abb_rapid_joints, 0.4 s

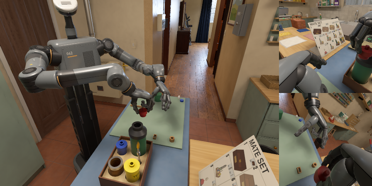R joints 73 37 -63 81 88 -55 -14, 656 37 254, 4 3 -100, 37 93 4, 34, tips 17 21 123, 26 71 125, 6 71 124, -14 42 57. L joints 20 50 -21 109 58 -54 47, 620 181 207, 0 -59 -80, -100 -1 0, 96, tips 16 13 122, 29 -104 124, 6 -107 125, -13 -40 66. Torso joints 801. Base. Camera 1106 -379 663, -66 59 -46, 68 73 -4
T_ROB_R: MoveAbsJ [73.4,36.8,-62.6,81.3,88.0,-55.3,-14.4], vmax, fine, tool0;
T_ROB_R: g_MoveTo 33.9;
T_ROB_R: Set_thumb [16.5,20.9,123.5];
T_ROB_R: Set_index [25.7,71.3,124.6];
T_ROB_R: Set_middle [5.6,71.4,124.3];
T_ROB_R: Set_ring [-13.5,42.3,56.6];
T_ROB_L: MoveAbsJ [20.2,49.6,-21.0,108.7,58.4,-53.6,46.9], vmax, fine, tool0;
T_ROB_L: g_MoveTo 96.0;
T_ROB_L: Set_thumb [16.5,13.0,121.8];
T_ROB_L: Set_index [28.9,-104.3,124.1];
T_ROB_L: Set_middle [5.6,-106.8,124.8];
T_ROB_L: Set_ring [-13.1,-40.3,66.4];
Set_torso [800.8];
Set_base [0.0,0.0,0.0];

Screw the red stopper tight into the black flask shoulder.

T_ROB_R: MoveAbsJ [76.6,32.0,-53.4,57.8,105.6,-74.2,-54.8], vmax, fine, tool0;
T_ROB_R: g_MoveTo 19.0;
T_ROB_R: Set_thumb [18.7,44.1,117.3];
T_ROB_R: Set_index [24.8,58.9,122.2];
T_ROB_R: Set_middle [5.6,60.8,121.1];
T_ROB_R: Set_ring [-13.3,41.5,57.0];
T_ROB_L: MoveAbsJ [12.2,24.5,-23.2,99.2,36.5,-30.8,62.2], vmax, fine, tool0;
T_ROB_L: Set_thumb [16.6,13.1,121.8];
T_ROB_L: Set_index [29.1,-105.9,123.6];
T_ROB_L: Set_middle [5.6,-106.9,124.8];
T_ROB_L: Set_ring [-13.2,-40.3,66.5];
Set_base [-0.1,0.0,0.0];
